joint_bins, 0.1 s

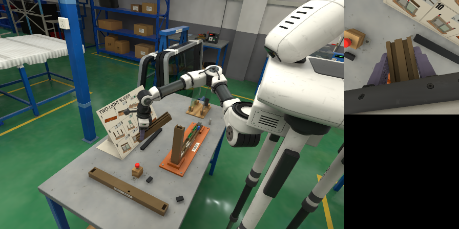R joints 57 107 -102 111 -79 69 11, 719 -11 146, 7 5 -100, 65 -76 0, 44. Torso joints 688. Base. Camera 249 678 804, 34 -78 -53, -89 -45 9

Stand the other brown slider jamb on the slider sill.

136 130 127 132 130 134 115 79 128 128 128 128
